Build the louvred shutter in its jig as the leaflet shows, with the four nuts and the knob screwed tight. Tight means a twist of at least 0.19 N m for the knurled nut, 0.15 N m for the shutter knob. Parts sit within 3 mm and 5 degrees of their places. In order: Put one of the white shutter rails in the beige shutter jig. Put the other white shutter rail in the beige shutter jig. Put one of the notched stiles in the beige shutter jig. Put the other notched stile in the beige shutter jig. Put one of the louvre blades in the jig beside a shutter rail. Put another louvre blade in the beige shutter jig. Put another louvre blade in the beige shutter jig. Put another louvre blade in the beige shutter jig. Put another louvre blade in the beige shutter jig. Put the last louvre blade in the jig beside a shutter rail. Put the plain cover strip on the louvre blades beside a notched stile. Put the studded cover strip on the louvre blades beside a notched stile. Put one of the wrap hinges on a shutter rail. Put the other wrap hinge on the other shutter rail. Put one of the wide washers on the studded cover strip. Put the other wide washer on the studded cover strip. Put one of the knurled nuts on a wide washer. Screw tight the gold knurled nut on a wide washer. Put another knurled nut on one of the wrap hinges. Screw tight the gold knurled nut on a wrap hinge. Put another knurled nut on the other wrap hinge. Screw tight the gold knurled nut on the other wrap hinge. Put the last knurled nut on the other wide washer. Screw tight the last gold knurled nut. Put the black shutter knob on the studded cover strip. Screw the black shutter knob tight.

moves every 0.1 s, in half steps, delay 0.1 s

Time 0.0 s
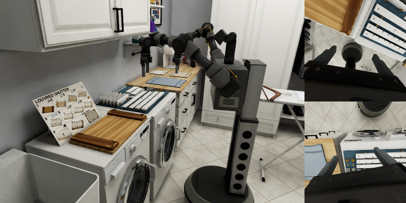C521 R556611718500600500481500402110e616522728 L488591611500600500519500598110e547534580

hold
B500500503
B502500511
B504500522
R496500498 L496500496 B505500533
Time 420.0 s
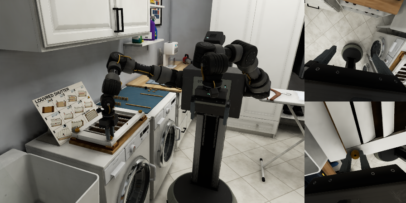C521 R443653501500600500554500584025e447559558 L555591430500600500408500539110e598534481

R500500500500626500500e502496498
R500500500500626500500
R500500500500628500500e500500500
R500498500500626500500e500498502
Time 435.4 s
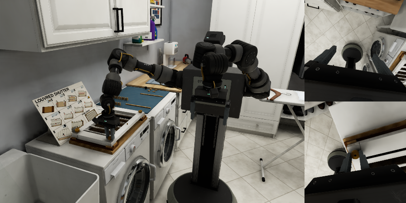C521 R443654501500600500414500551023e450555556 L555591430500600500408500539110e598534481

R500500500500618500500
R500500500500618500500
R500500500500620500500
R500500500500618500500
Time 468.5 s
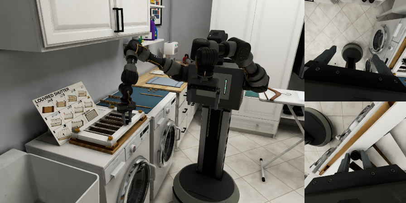C521 R461652547500600500427500432033e469546598 L557591466500600500412500547110e604534513

R500498500500472500500e500498502
R502498500500564500500
R502498500500616500500
R502498500500628500500
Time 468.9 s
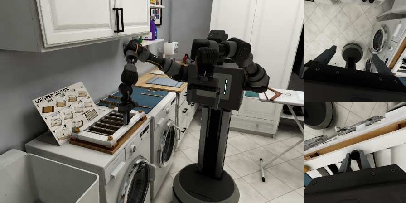C521 R461652547500600500445500417027e469547598 L557591466500600500412500547110e604534513

R502498500500628500491
R500498500500628500500e484524512
R500498500500626500500
R500498500498628500500
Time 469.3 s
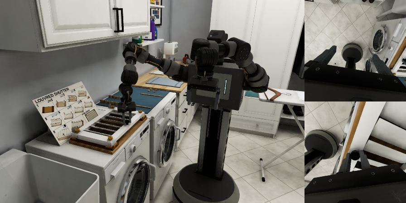C521 R461652547500600500400500491027e466550600 L557591466500600500412500547110e604534513

R500498500500628500500
R500498500500628500500
R500498500500628500500
R498498500500626500500e489520509
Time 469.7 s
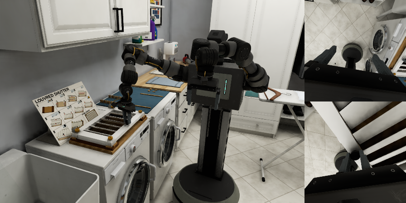C521 R461652547500600500431500573027e464553602 L557591466500600500412500547110e604534513

R498498500500626500500
R498498500500628500500
R498498502500626500500
R498498502500626500500e500502504
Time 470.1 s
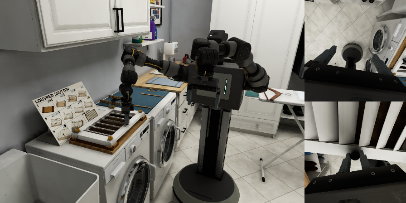C521 R461652547500600500514500599027e462557603 L557591466500600500412500547110e604534512

R498498502500626500500
R498498502500626500500
R500498502500628500500e500496502
R500498502500626500500
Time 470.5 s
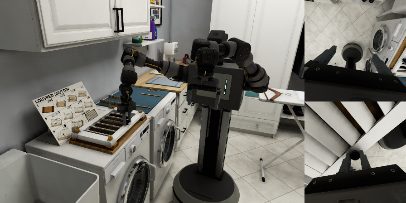C521 R461652546500600500586500551027e462558603 L557591466500600500412500547110e604534513

R500498502500626500500
R500498502500626500500e502496502
R500498502500626500500
R500498502500620500500
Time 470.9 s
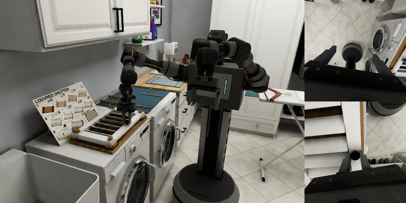C521 R461652546500600500594500466027e462558603 L557591466500600500412500547110e604534513

R500498502500578500500
R500498502500532500500
hold
hold
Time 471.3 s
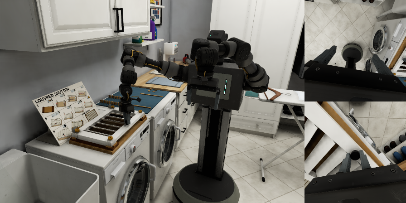C521 R461652546500600500560500420027e462559603 L557591466500600500412500547110e604534513

R502498502500450500515
R502498502500400500506
R502498502500374500500
R500498500500372500500
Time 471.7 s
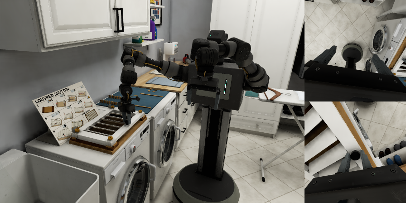C521 R461652547500600500583500444038e462557603 L557591466500600500412500547110e604534513

R500500500500374500500e507486495
R500500500500374500500
R502500500500374500500
R502500500500374502500
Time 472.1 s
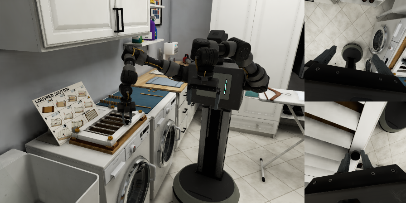C521 R461652547500600500596500529033e464554602 L557591466500600500412500547110e604534513

R502500500500374502500
R500498500500372500500e506488497
R500498500500374500500
R500500500500374500500
